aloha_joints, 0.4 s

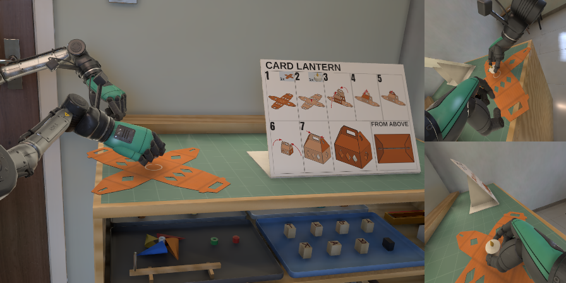R joints 49 -6 -72 77 -15 -69 132, 537 220 46, 43 63 -64, 83 -56 1, 20, tips 15 21 124, 15 70 125, 6 44 68, -10 41 60, -22 41 55. L joints 2 48 18 105 83 -79 -48, 443 365 63, 7 -8 -99, -64 76 -11, 12, tips 17 -28 107, 17 -66 108, 6 -44 74, -10 -40 66, -21 -39 60. Torso joints 253. Base. Camera 404 -725 374, 28 91 -30, 96 -27 6
[0.035, 0.838, 0.308, 1.824, 1.443, -1.381, -0.839, 0.13, 0.017, -0.028, 0.107, 0.017, -0.066, 0.108, 0.006, -0.044, 0.074, -0.010, -0.040, 0.066, -0.021, -0.039, 0.060, 0.856, -0.112, -1.262, 1.338, -0.269, -1.201, 2.301, 0.21, 0.015, 0.021, 0.124, 0.015, 0.070, 0.125, 0.006, 0.044, 0.068, -0.010, 0.041, 0.060, -0.022, 0.041, 0.055, 0.253, 0.000, 0.000, 0.000]

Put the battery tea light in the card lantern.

[0.118, 0.826, 0.296, 1.769, 1.499, -1.377, -0.864, 0.13, 0.017, -0.028, 0.107, 0.017, -0.066, 0.108, 0.006, -0.044, 0.074, -0.010, -0.040, 0.066, -0.022, -0.040, 0.059, 0.889, -0.088, -1.334, 1.335, -0.234, -1.207, 2.377, 0.05, 0.015, 0.025, 0.123, 0.015, 0.066, 0.124, 0.006, 0.044, 0.068, -0.010, 0.041, 0.060, -0.021, 0.041, 0.055, 0.253, 0.000, 0.000, 0.000]
